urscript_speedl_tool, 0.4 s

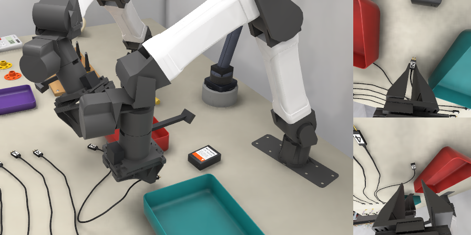R -187 492 720, 42 89 -18, 45 -3 89, 44. L -37 530 603, -9 99 7, 56 11 -82, 11. Camera 557, 2 54 84, 100 -3 0

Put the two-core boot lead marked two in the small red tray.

speedl(in_tool([0.024, 0.010, 0.070, -0.11, -0.05, 0.05]), a=5) # right
rq_move(160) # right
speedl(in_tool([0.000, 0.000, 0.000, 0.00, 0.00, 0.00]), a=5) # left
rq_move(230) # left
